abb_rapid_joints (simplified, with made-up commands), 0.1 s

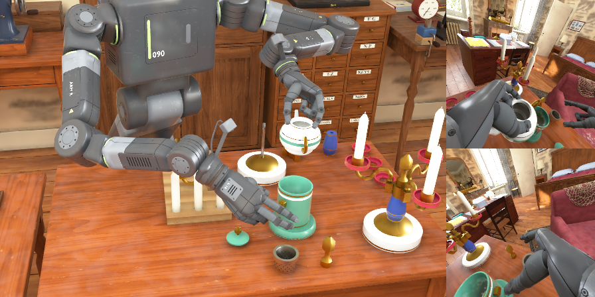R joints 51 20 -44 77 -128 43 -123, 630 -4 140, 8 78 -62, 100 -10 1, 96, tips 15 -11 123, 24 105 125, 7 105 125, -10 40 66, -21 39 59. L joints 69 59 -75 137 20 -79 142, 466 170 228, 55 -57 -61, -72 -70 1, 31, tips 14 -16 124, 13 -80 125, 6 -45 63, -10 -43 56, -22 -41 51. Torso joints 284. Camera 1418 -586 856, -75 42 -51, 49 87 1
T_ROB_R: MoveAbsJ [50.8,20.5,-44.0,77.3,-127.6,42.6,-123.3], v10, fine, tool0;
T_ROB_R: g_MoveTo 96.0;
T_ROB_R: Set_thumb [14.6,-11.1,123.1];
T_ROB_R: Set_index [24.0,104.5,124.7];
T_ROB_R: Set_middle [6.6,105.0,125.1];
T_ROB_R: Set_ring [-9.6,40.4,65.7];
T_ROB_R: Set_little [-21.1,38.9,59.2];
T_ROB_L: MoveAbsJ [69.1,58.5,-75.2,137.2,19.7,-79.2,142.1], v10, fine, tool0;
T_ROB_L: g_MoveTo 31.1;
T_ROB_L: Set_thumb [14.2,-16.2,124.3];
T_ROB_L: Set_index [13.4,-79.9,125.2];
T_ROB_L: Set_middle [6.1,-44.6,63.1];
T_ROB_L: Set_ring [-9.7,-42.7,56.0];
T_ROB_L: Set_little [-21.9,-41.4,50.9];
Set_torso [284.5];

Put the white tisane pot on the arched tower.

T_ROB_R: MoveAbsJ [49.9,19.8,-43.1,68.9,-120.8,36.7,-132.1], v400, fine, tool0;
T_ROB_R: g_MoveTo 95.8;
T_ROB_R: Set_index [23.9,104.7,124.8];
T_ROB_R: Set_middle [6.6,105.2,125.1];
T_ROB_R: Set_ring [-9.7,40.0,65.3];
T_ROB_R: Set_little [-20.8,38.9,59.3];
T_ROB_L: MoveAbsJ [70.9,49.7,-75.8,129.4,19.9,-78.9,140.1], v400, fine, tool0;
T_ROB_L: g_MoveTo 16.1;
T_ROB_L: Set_thumb [16.4,-45.1,117.4];
T_ROB_L: Set_index [17.7,-50.1,118.5];
T_ROB_L: Set_middle [6.1,-44.6,63.0];
T_ROB_L: Set_ring [-9.8,-42.9,55.9];
T_ROB_L: Set_little [-21.6,-41.4,50.8];
